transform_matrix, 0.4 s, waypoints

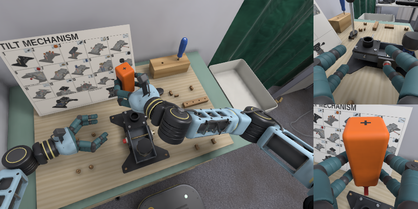R 558 125 257, 89 30 -34, 32 -95 1, 35, tips 19 -26 130, 19 26 131, -19 26 131, -19 -26 130. L 492 248 125, 24 -94 -22, -97 -25 -1, 59, tips 19 38 131, 19 -38 131, -19 -37 132, -19 38 131. Base. Camera 253 182 692, 42 -25 -87, -33 -94 11
right matrix: 0.321 0.323 0.890 0.558 0.117 -0.946 0.301 0.125 0.940 0.007 -0.342 0.257; gripper: 0.035; thumb: 0.019 -0.026 0.130; index: 0.019 0.026 0.131; middle: -0.019 0.026 0.131; ring: -0.019 -0.026 0.130
left matrix: 0.048 -0.969 0.243 0.492 -0.216 -0.247 -0.945 0.248 0.975 -0.007 -0.221 0.125; gripper: 0.059; thumb: 0.019 0.038 0.131; index: 0.019 -0.038 0.131; middle: -0.019 -0.037 0.132; ring: -0.019 0.038 0.131
base: 0.000 0.000 0.000

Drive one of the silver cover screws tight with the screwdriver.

right matrix: 0.322 0.347 0.881 0.547 0.119 -0.938 0.326 0.137 0.939 0.000 -0.344 0.230; gripper: 0.021; thumb: 0.019 -0.004 0.122; index: 0.019 -0.009 0.115; middle: -0.019 -0.010 0.114; ring: -0.019 0.009 0.114
left matrix: 0.048 -0.969 0.243 0.492 -0.216 -0.247 -0.945 0.247 0.975 -0.007 -0.221 0.125; gripper: 0.060; middle: -0.019 -0.038 0.132; ring: -0.019 0.038 0.132
